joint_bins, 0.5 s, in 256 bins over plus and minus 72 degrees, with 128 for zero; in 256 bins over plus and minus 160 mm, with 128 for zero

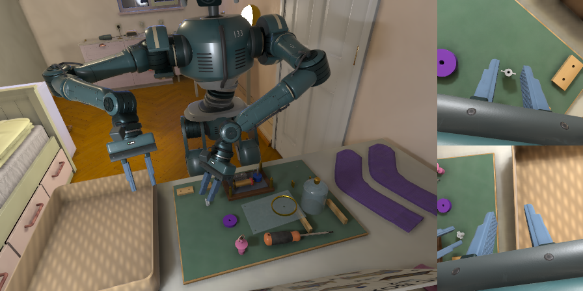R joints 75 73 -81 117 -114 64 39, 490 -310 183, 49 8 -87, 16 -99 0, 39. L joints 86 0 -117 86 -114 36 39, 444 -147 56, 24 -45 -86, -89 -46 -1, 30. Torso joints 408. Base. Camera 993 -201 590, -82 15 -55, 23 97 -7

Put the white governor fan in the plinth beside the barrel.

128 128 128 128 128 128 128 89 123 127 127 124 126 125 127 70 128 128 128 128
